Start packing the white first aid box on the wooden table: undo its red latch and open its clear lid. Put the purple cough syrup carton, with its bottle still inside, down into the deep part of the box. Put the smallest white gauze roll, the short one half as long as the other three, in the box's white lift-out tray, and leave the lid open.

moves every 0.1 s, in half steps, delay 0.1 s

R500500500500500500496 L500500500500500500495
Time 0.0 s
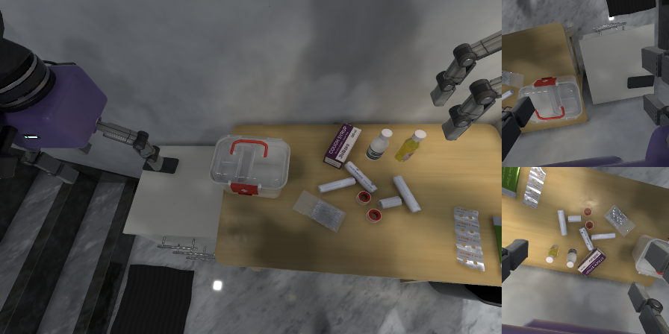C561 R570568302500600500400500508128e633544260 L435580300500600500400500508128e411556228

R487508505e496492499 L507514498503502497500
R468522511503500500490e489482498 L517536499505504491487
R446536518507500501500e479474499 L530560497508508486500
R429548527509500502493e466482510 L538580497511510480490
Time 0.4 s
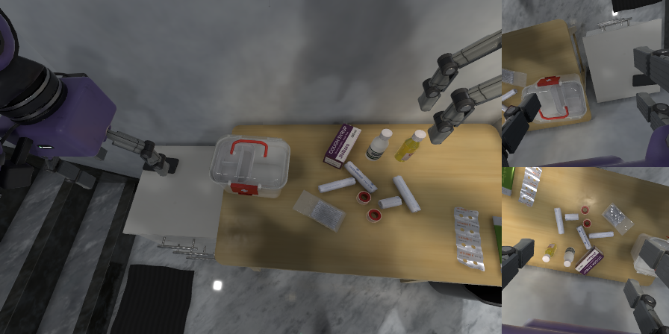C561 R563572304500600502400500508118e630541260 L439588300506600503401505512115e409555223

R419554532510500504500e456500524 L545590495512510475500
R416558532510500504492e452514532 L548594495513512474489
R416558532510500504500 L547594497516512474500
R416558532511500502492 L547594497516510474490
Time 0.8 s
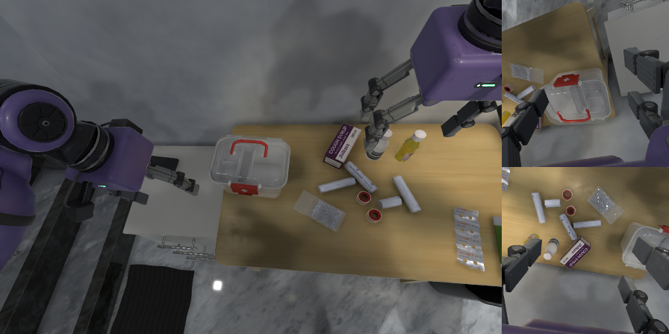C561 R546585311498600509400497508104e619543267 L449608299524596511405521522097e408552212

R416558532511500502500 L548592495515510475500
R416558532510500504493 L548592495515512475490
R416558532510500504500 L545594495515512475500
R416558532510500504493 L545594495515512475491
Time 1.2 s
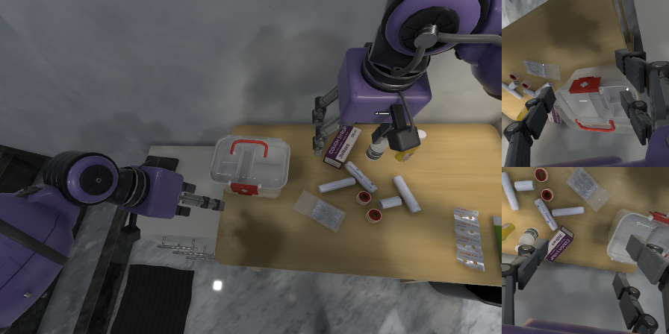C561 R527597318497599516400496508091e605548273 L460629298543589518412536533081e407552210

R416558532510500504500e434526518 L547590497513510477500
R416558532510500504493e430522514 L544588500513510477500
R416556532511500502500 L538582506512510478500
R416558532511500502493 L530574514511508483500
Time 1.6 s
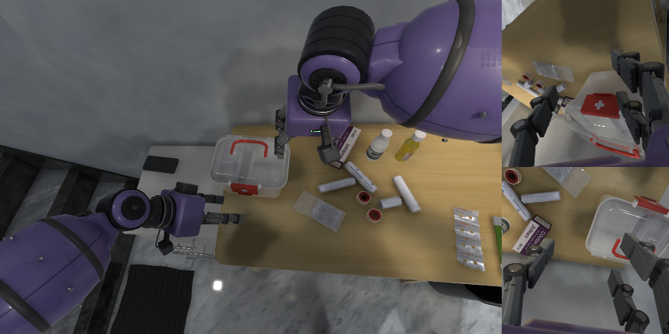C561 R509610325496597522401494508078e589554277 L469648298559578521423547543073e407558216

R416558532510500504500 L525560517509506487500
R419558532510500504500 L518544516507504490500
R432556527510500504500 L509524511
R446552523510500504500 L503510506501502499500
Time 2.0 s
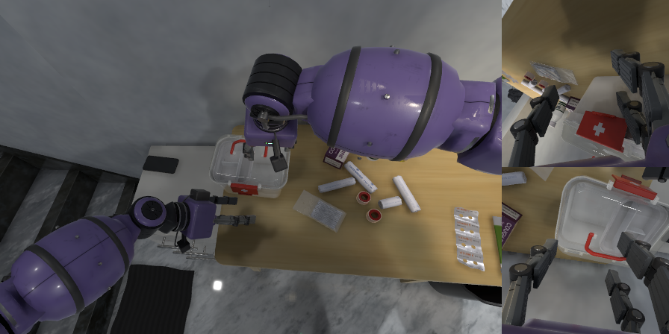C561 R492623332494596529401492508072e572562277 L473658301566572522428551548073e407564223

R463544520510500504500
R478536515
R489524509504500501500
hold
